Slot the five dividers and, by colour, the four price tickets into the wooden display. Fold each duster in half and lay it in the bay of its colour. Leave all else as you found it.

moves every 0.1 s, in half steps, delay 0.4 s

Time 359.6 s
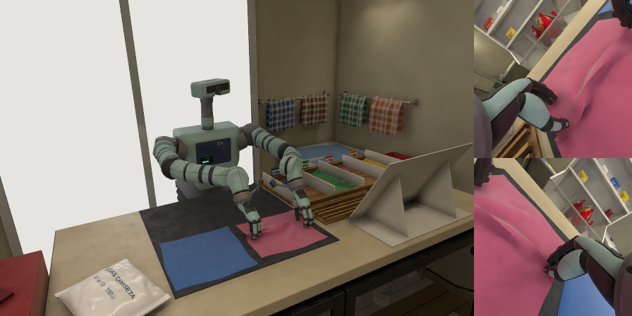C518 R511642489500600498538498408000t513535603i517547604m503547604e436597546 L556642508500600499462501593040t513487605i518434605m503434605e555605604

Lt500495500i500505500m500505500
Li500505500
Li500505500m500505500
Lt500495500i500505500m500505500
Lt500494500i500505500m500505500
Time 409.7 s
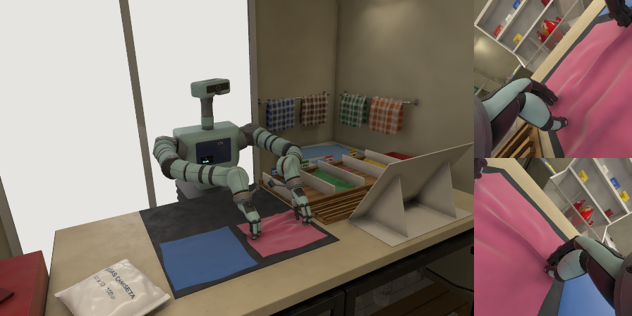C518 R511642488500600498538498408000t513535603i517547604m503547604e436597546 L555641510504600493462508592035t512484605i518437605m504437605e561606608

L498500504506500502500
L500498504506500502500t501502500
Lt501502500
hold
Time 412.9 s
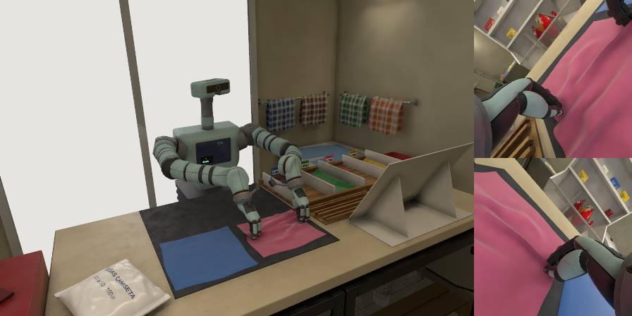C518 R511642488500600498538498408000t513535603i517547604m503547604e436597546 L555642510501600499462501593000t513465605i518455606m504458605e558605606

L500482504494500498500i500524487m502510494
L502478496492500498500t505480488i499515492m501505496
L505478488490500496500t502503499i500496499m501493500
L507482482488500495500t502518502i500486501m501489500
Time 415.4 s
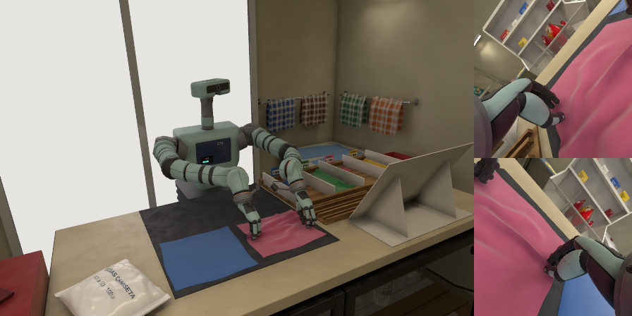C518 R511642488500600498538498408000t513535603i517547604m503547604e436597546 L558641504506599487462514591017t513475604i518445605m503444605e557606605

L493500514t500507501
L493500512
L495500512t500508501e506498502
L498500510
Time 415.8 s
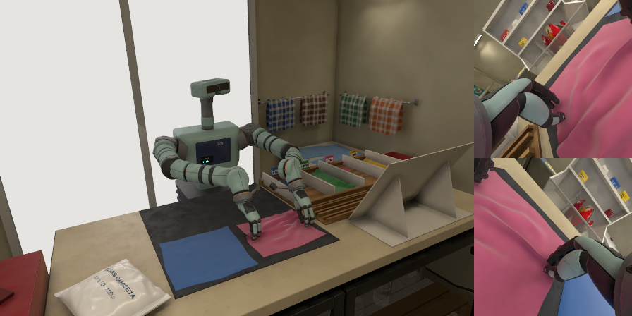C518 R511642488500600498538498408000t513535603i517547604m503547604e436597546 L557641506506599487462514591018t513475604i518445605m503444605e559607607

L496500508t499508501
L496500508t499509501
hold
hold
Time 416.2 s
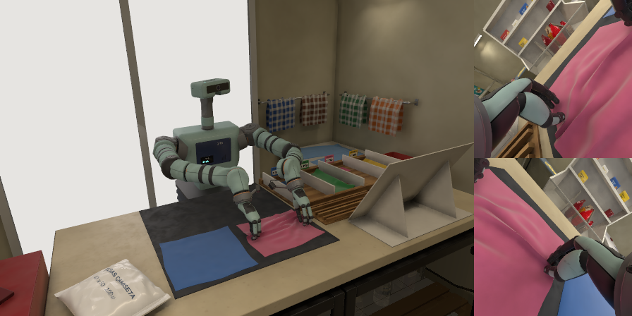C518 R511642488500600498538498408000t513535603i517547604m503547604e436597546 L557641508506599487462514591018t513475604i518445605m503444605e561607608

Lt500508501
hold
L500498504
L500492502t499508502
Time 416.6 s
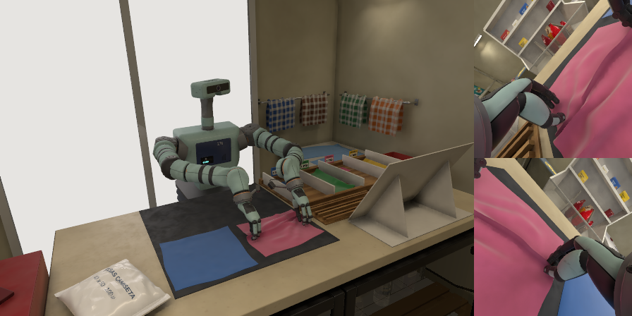C518 R511642488500600498538498408000t513535603i517547604m503547604e436597546 L556641509506599487462514591019t513477604i518445605m503444605e562607608

L500484500504502502500
L500476498506502502500
L500472500508500502500t500498499i500497500m500498500
L496476508508500504500t501500499i500493500m500493500
L493480516508500502500
L491488522508500502500
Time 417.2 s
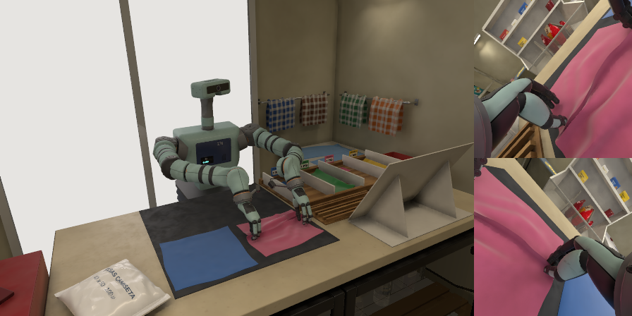C518 R511642488500600498538498408000t513535603i517547604m503547604e436597546 L556640508505599489462512592026t512483606i518445605m503444605e562606608

L489496526508500502500
L489502524506500502500t500500499
L493504518506500502500
L495506512
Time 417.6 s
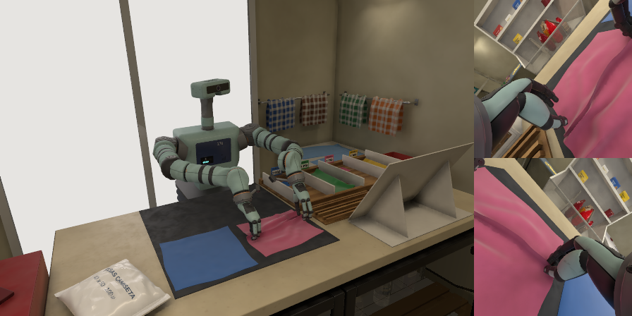C518 R511642488500600498538498408000t513535603i517547604m503547604e435597546 L556636510503600495462506592032t513484605i518439606m503439605e560603607

L496508508
hold
L498500504
hold
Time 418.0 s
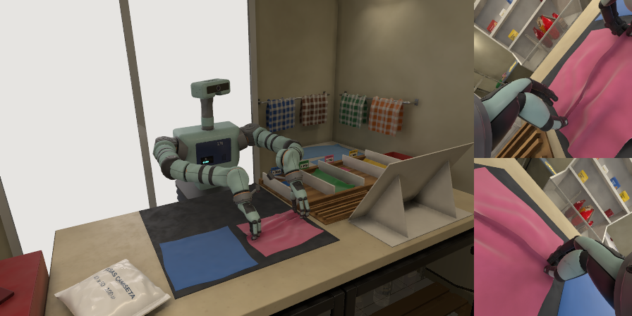C518 R511642488500600498538498408000t513535603i517547604m503547604e435597546 L554636514501600499462501593034t513484604i518438606m503437605e562603608

hold
hold
hold
L500498500
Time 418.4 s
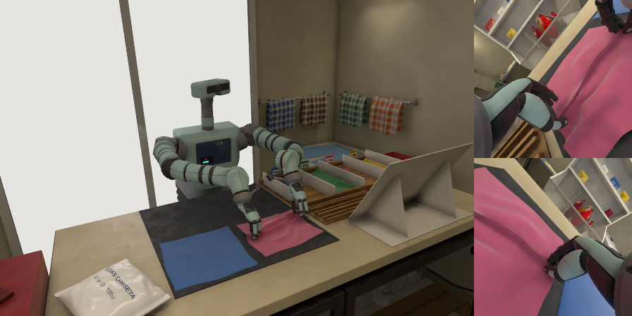C518 R511642488500600498538498408000t513535603i517547604m503547604e435597546 L553638515501600500462500593034t513484604i518438606m503437605e563604608

hold
hold
L498496502
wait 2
L498504504498500500500
L498510506
L498512506
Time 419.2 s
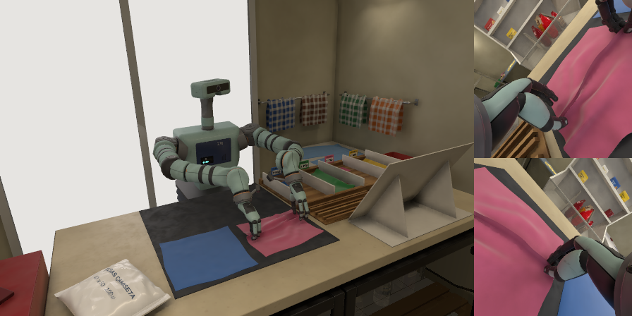C518 R511642488500600498538498408000t513535603i517547604m503547604e436597546 L553638514501600500462500593034t513484604i518438606m503437605e562604608

L500510504
L498506504498500500500
L498504504
hold
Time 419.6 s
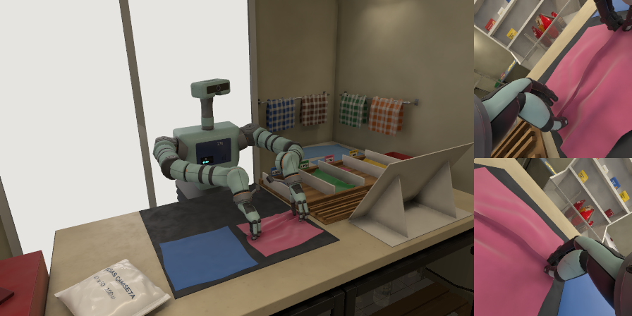C518 R511642488500600498538498408000t513535603i517547604m503547604e436597546 L553640514501600499462501593034t513484604i518438606m503437605e563605608

hold
hold
Lt500496500i500506500m500505500
hold
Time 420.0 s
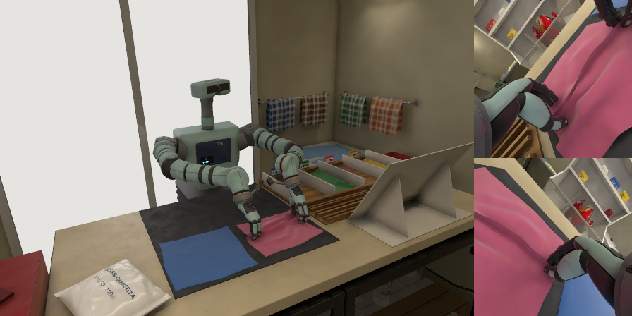C518 R511642488500600498538498408000t513535603i517547604m503547604e435597546 L553642515501600498462502593034t513484604i518438606m503437605e563607609

Li500506500m500505500
Lt500496500i500506500m500505500
Li500506500m500505500
Lt500496500i500506500m500505500
Lt500496500i500507499m500506499
Lt500496500i500507499m500506499
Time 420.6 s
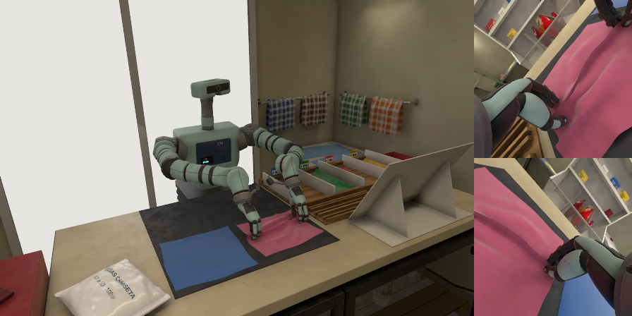C518 R511642488500600498538498408000t513535603i517547604m503547604e436597546 L553642515501600498462502593026t513481604i518443606m503442605e563607609

Lt500496500i499506500m500505500
Lt500495500i499505500m500504500
Lt500494500i500505500m500504500
Lt500494500i500506499m500505500
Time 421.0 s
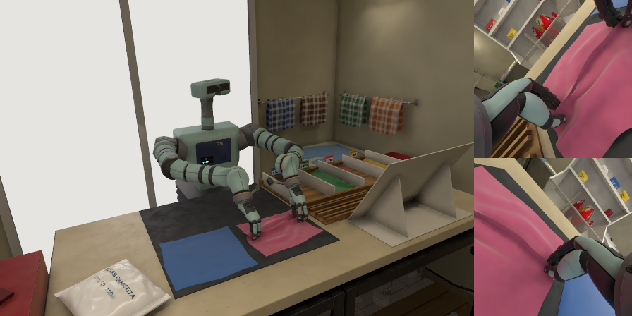C518 R511642488500600498538498408000t513535603i517547604m503547604e436597546 L553642515501600498462502593017t513478604i518450606m503447605e563607609

Lt500493499i500506498m500505500
Lt500492499i500506498m500505500
Lt500492499m500505500
Lt500496499i499501500m500501500
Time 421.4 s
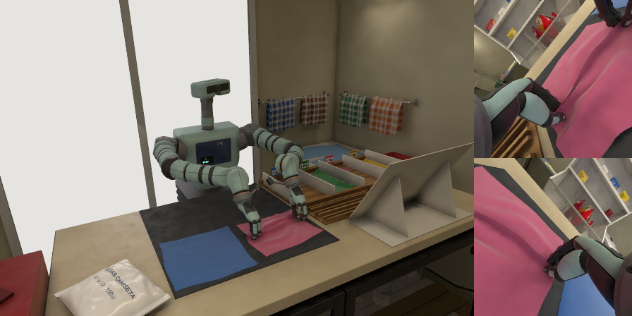C518 R511642488500600498538498408000t513535603i517547604m503547604e436597546 L553642515501600499462502593009t513475605i518455606m503453605e563607609

Lt500491497i499505498m500502498
Lt501486496i498509497m501504498
hold
hold
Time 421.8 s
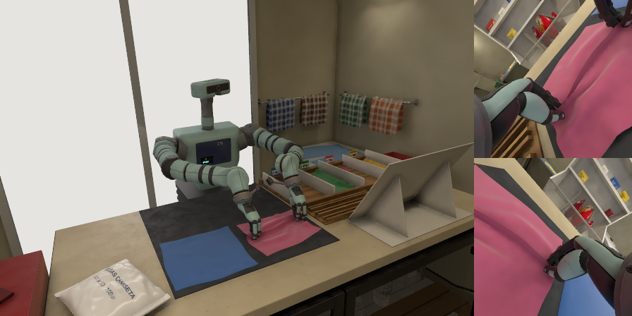C518 R511642488500600498538498408000t513535603i517547604m503547604e436597546 L553642515501600499462502593002t513472605i519458606m503458606e563607609

hold
hold
hold
hold
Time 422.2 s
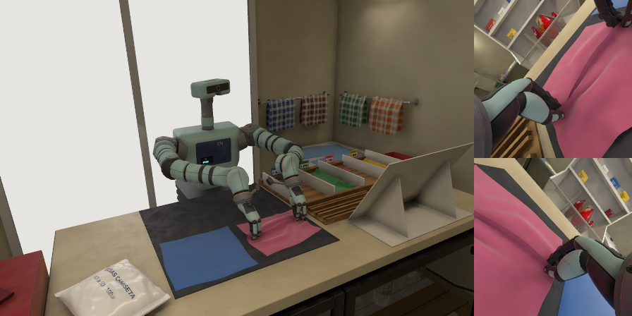C518 R511642488500600498538498408000t513535603i517547604m503547604e436597546 L553642515501600499462502593001t513472605i517458605m504458606e563607609

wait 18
L498500504498500498500t501488496i500507497m500503498
L498500506496500498500t501493498i500500499m500498499
L498500508494500498500t500500499i501493500m500492499
L496500510t500498500i500496500m500496500
L498500508496500500500t500505500i500491500m500491500
L498498508496500498500t500504500i500494499m500496500
L496498508t500511500i500491499m500493500
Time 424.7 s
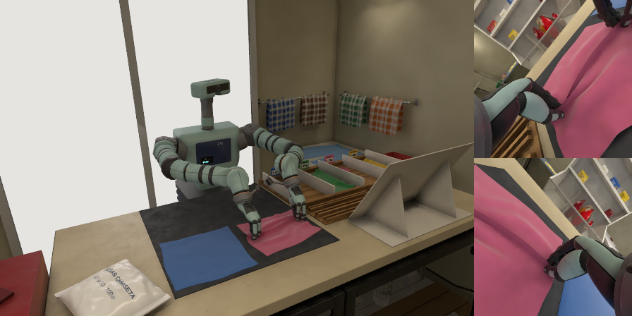C518 R511642488500600498538498408000t513535603i517547604m503547604e436597546 L553642515502600497462503593001t513471605i518457606m504457606e564607610

L496498508498500500500t500508501i500498500m500499500
L498498508498500500500t500513501i500495501m500495500
L498498506t500512501i500498501
L498500506t500515500i500496500m500494500
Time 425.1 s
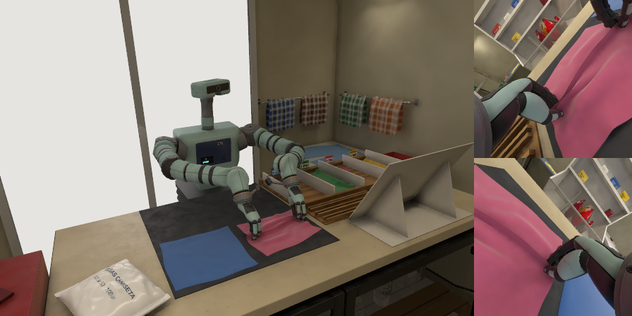C518 R511642488500600498538498408000t513535603i517547604m503547604e436597546 L553642516503600494462507592008t513469604i518449605m504449605e566608611

L496500508i500498500m500497500
L496500508t500513500i500497500m500497500
L498500508t500511501
Lt500509501
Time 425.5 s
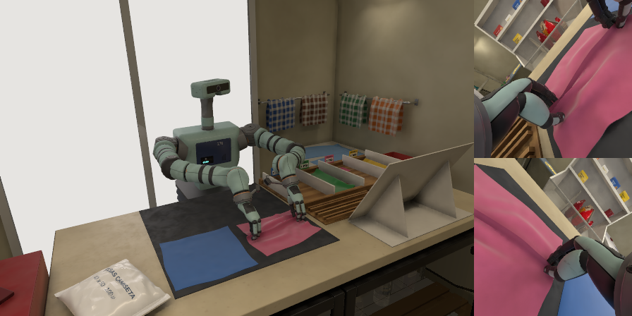C518 R511642488500600498538498408000t513535603i517547604m503547604e436597546 L552642517503600493462508592020t513476604i518443606m504444605e567608612

L500500504
Lt500505501
hold
Lt499503501
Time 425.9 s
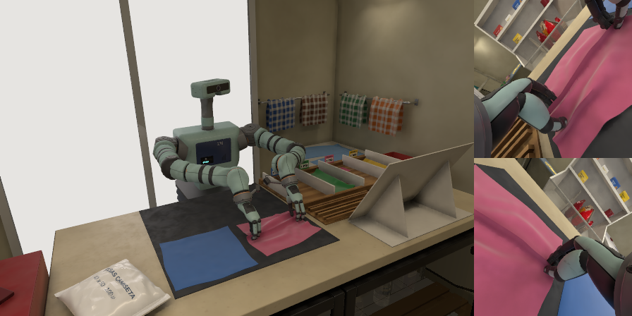C518 R511642488500600498538498408000t513535603i517547604m503547604e436597546 L552642518503600493462508592032t513485603i518440606m504440605e567608613

Lt499503501
L500498502504500500500t499502501
L502496500508500502500t499502501
L502494496508500504500t499501501
L502492496508500504500t499500501
L502494494508500502500t500497500
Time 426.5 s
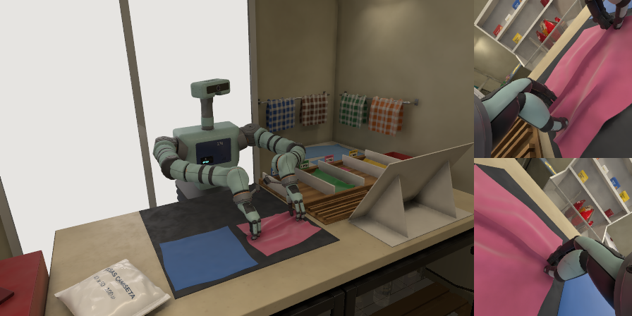C518 R511642488500600498538498408000t513535603i517547604m503547604e436597546 L552641518503600494462507592033t513485604i518440606m504440605e567608613

L502496492508500502500t500496499
L502498494t500496499
L502498496
L502496498500500500500
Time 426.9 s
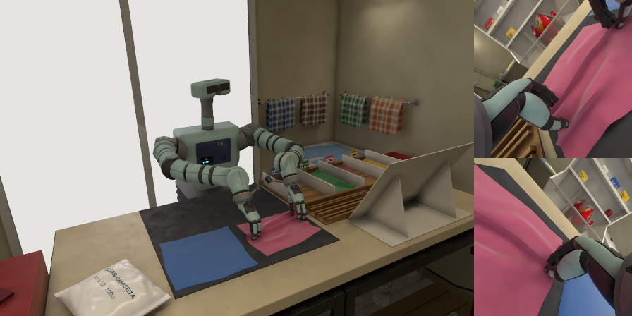C518 R511642488500600498538498408000t513535603i517547604m503547604e436597546 L552641517500600501462499593034t512487606i518440606m504440605e565607610

L500496502
hold
hold
L500498502t500497500i500504500m500503500
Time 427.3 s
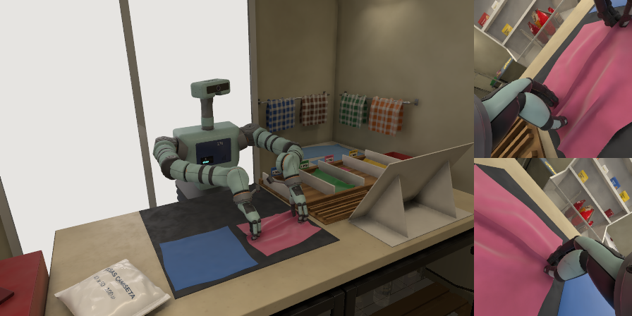C518 R511642488500600498538498408000t513535603i517547604m503547604e436597546 L553641515499600504462496593030t512483605i518440606m504440605e562606608

L500498500t500494500i500506500m500505500
Li500506500
Lt500494500i500506500m500505500
Lt500495500i500506500m500505500
Lt500495500i500506500m500505500
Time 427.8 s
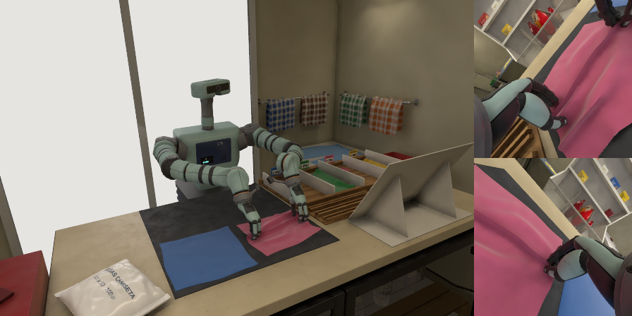C518 R511642488500600498538498408000t513535603i517547604m503547604e435597546 L553641515499600504462496593029t512482605i518441606m504440605e562605608

Lt500495500i500506500m500505500
Lt500495500i500507500m500505500
Lt500494500i500507500m500505500
Lt500494500i500508498m500505500
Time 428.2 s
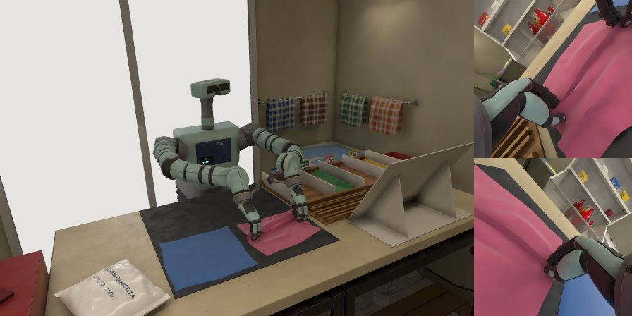C518 R511642488500600498538498408000t513535603i517547604m503547604e436597546 L553641515499600504462496593015t512475605i518448606m504446605e561605608

Lt500493500i500507498m500505500
Lt500497499i500504499m500505500
Lm500505500
Li499503499m500506499
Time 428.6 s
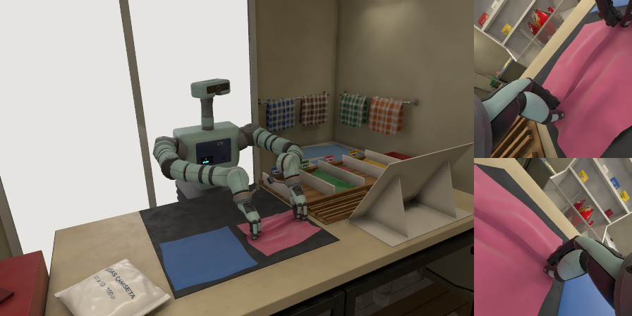C518 R511642488500600498538498408000t513535603i517547604m503547604e436597546 L553641515499600504462496593004t512470605i518455606m504453605e561605608

Lt501488497i499506498m500501498
Lt501483496i498508497m500502498
L498498504t502482495i498509497m500502498
hold
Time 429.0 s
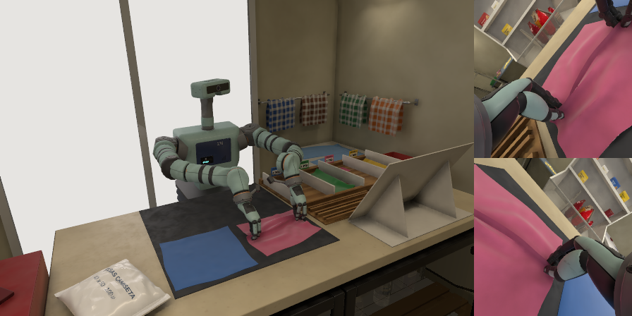C518 R511642488500600498538498408000t513535603i517547604m503547604e436597546 L553641515499600504462496593001t512471606i519458606m504457606e561605608

hold
Li500510496
hold
hold
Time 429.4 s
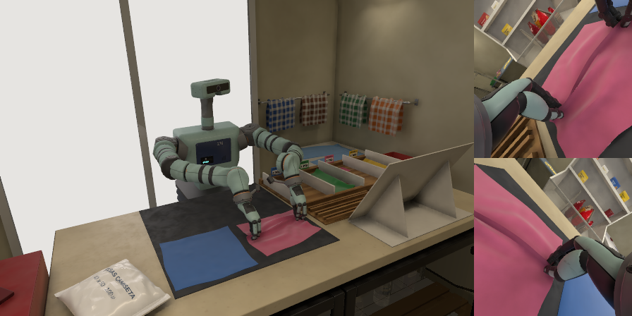C518 R511642488500600498538498408000t513535603i517547604m503547604e436597546 L553641515499600504462496593000t511470606i517457606m503456606e561605608

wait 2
L498500504494500498500
L498502508488500495500t501489496i499506497m500501498
L498502510488500495500t501497498i499498499m500496499
L496504510490500496500t501497499m500499500
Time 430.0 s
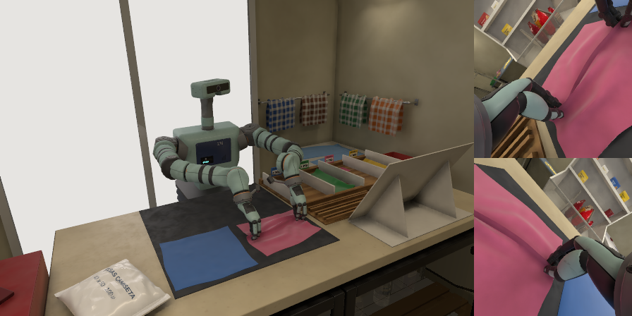C518 R511642488500600498538498408000t513535603i517547604m503547604e436597546 L553641515499600504462496593000t512469606i518457606m503456606e561605608

L496502510494500498500t501504499i499493499m500494500e510502508
L496500508496500498500t501503500i500496500m501497500
L496500508t501509499i500491499m501492499
L498498508498500500500t501508500i500497500m500497500
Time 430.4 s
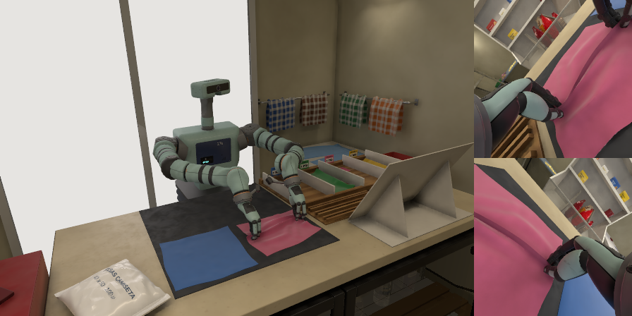C518 R511642488500600498538498408000t513535603i517547604m503547604e436597546 L553641516501600497462503593001t512469605i518455606m503454605e564607610

L498498506t501515500i500494500m500493500
L498498506498500500500t500513501i500497501m500497501
L496498508t500515501i500495500m500494500
L496498508t500513501m500497500
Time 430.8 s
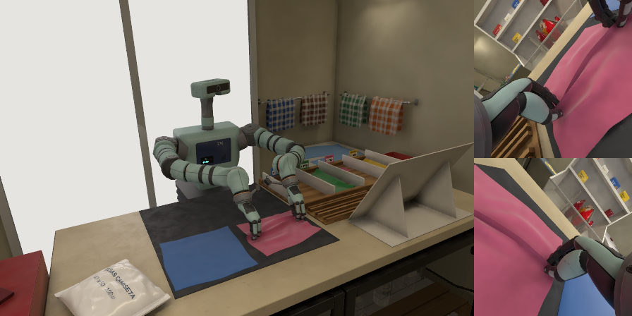C518 R511642488500600498538498408000t513535603i517547604m503547604e436597546 L552642517503600494462507592007t512468603i518449605m504449605e566607612

L498500508t500514501i500495500m500495500
L498500508t500512500
L496500508t499510501
hold
